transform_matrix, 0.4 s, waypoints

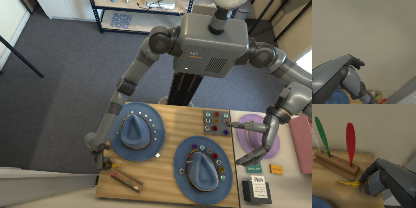R 617 -430 866, 2 47 -88, 97 -22 -9, 0, tips 16 36 124, 24 54 125, 6 44 69, -13 41 61. L 499 76 1443, 20 -83 -52, -96 -27 5, 96, tips 17 13 122, 29 -106 123, 6 -107 125, -18 -107 121. Base. Camera 631 -178 1963, -39 -2 -92, -15 99 4
right matrix: 0.237 0.971 0.024 0.617 0.854 -0.220 0.471 -0.430 0.463 -0.091 -0.882 0.866; gripper: 0.000; thumb: 0.016 0.036 0.124; index: 0.024 0.054 0.125; middle: 0.006 0.044 0.069; ring: -0.013 0.041 0.061
left matrix: 0.179 -0.962 0.205 0.499 -0.487 -0.267 -0.831 0.076 0.855 0.049 -0.517 1.443; gripper: 0.096; thumb: 0.017 0.013 0.122; index: 0.029 -0.106 0.123; middle: 0.006 -0.107 0.125; ring: -0.018 -0.107 0.121
base: 0.000 0.000 0.000

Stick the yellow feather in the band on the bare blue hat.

right matrix: 0.280 0.959 0.049 0.611 0.841 -0.269 0.469 -0.435 0.463 -0.090 -0.882 0.863; thumb: 0.017 0.040 0.123; index: 0.023 0.050 0.123
left matrix: 0.178 -0.962 0.205 0.499 -0.487 -0.267 -0.831 0.076 0.855 0.048 -0.517 1.443
